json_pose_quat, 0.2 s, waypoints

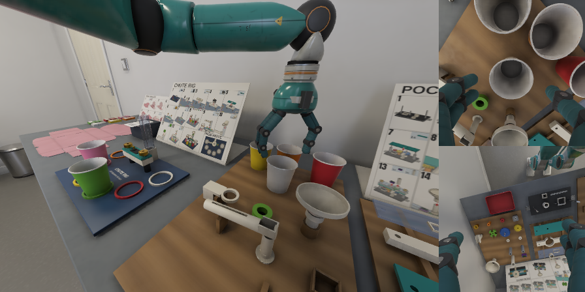R 285 -332 370, 0 0 -100, 0 100 0, 126, tips 0 -75 146, 12 74 147, -12 74 147. L 506 185 123, 0 0 -100, 77 -64 0, 90, tips 0 54 145, 12 -53 147, -12 -53 147. Base. Head 46 24. Camera 172 66 271, 64 66 -41, 72 -70 0
{"right": {"position": [0.285, -0.332, 0.370], "rotation": [0.000, 0.000, -1.000, 0.002], "gripper": 0.126, "thumb": [0.000, -0.075, 0.146], "index": [0.012, 0.074, 0.147], "middle": [-0.012, 0.074, 0.147]}, "left": {"position": [0.506, 0.185, 0.123], "rotation": [0.001, -0.906, -0.422, -0.002], "gripper": 0.090, "thumb": [0.000, 0.054, 0.145], "index": [0.012, -0.053, 0.147], "middle": [-0.012, -0.053, 0.147]}, "base": [0.000, 0.000, 0.000], "head": [0.800, 0.419]}

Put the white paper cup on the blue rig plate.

{"left": {"position": [0.506, 0.185, 0.112], "rotation": [0.000, -0.907, -0.422, -0.002], "gripper": 0.091, "thumb": [0.000, 0.055, 0.145]}}
